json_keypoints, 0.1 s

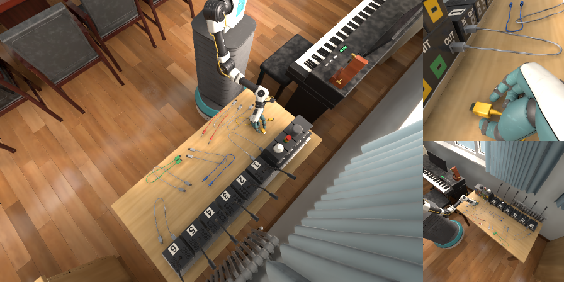R 559 -412 13, 68 -19 -71, -27 -96 0, 16, tips 16 25 124, 15 69 125, 6 43 74, -10 40 66, -21 39 60. Base. Camera 603 -1019 1199, -20 28 -94, 81 58 0
{"arm": {"points": [477.4, -388.2, 98.1, 564.0, -394.1, 13.3, 554.1, -429.0, 13.4], "thumb": [15.7, 24.9, 124.1], "index": [15.1, 68.7, 125.0], "middle": [6.5, 43.4, 74.3], "ring": [-9.8, 40.5, 66.4], "little": [-21.4, 39.3, 59.9]}, "base": [0.0, 0.0, 0.000]}

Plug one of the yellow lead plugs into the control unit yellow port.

{"arm": {"points": [477.5, -388.3, 97.7, 563.1, -397.3, 12.8, 554.9, -426.0, 12.9], "thumb": [14.6, 29.8, 124.1], "index": [15.1, 65.7, 125.0], "middle": [6.4, 43.4, 74.4], "little": [-21.1, 39.3, 60.0]}, "base": [0.0, -0.2, 0.000]}
